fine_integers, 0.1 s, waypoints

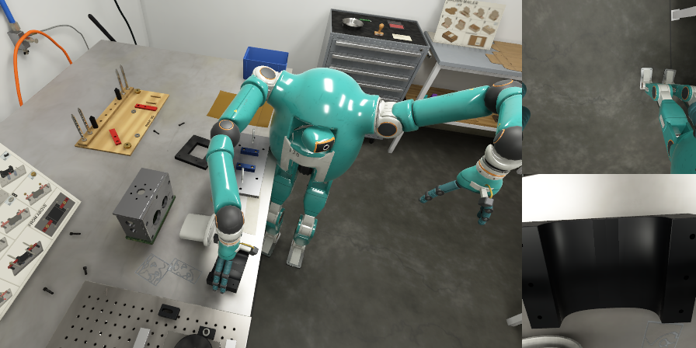R 619 -100 940, 0 0 -100, 100 9 0, 126, tips 0 -93 134, 12 92 135, -12 92 135. L 352 435 1193, 1 1 -100, 0 -100 -1, 126, tips 0 75 145, 12 -74 147, -12 -74 147. Base. Camera 979 72 1804, -64 -18 -75, -36 93 8
61933,-10033,94038,21125,23234,36,12610,0,-9300,13387,1151,9216,13472,-1152,9161,13516,35204,43542,119285,-31365,-9,-86,12610,0,7514,14544,1151,-7407,14654,-1152,-7407,14654,0,0,0

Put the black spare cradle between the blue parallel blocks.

61946,-9916,93261,20983,23353,10,12610,0,-9326,13370,1151,9221,13464,-1151,9191,13497,35179,43550,119256,-31417,-7,-4,12610,0,7514,14544,1151,-7407,14654,-1152,-7407,14654,22,5,1
